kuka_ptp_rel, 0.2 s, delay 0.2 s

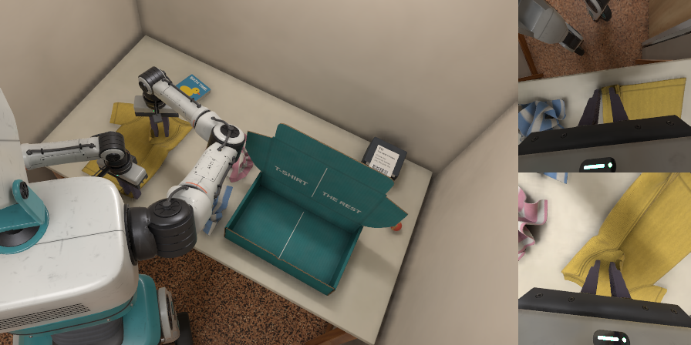R joints 62 34 -71 72 68 -85 45, 544 -241 20, 0 1 -100, 18 98 0, 22. L joints 65 -8 -92 80 67 -85 49, 341 -130 19, -3 -3 -100, 64 76 -4, 22. Torso joints 406. Base. Camera -235 -266 1179, 44 -20 -88, -23 -97 11

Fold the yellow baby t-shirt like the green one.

R: PTP_REL {A1 1.71, A2 -4.48, A3 -0.28, A4 -3.78, A5 -0.17, A6 -0.82, A7 0.20}
L: PTP_REL {A1 2.14, A2 2.87, A3 0.04, A4 0.61, A5 1.98, A6 0.06, A7 -2.22}
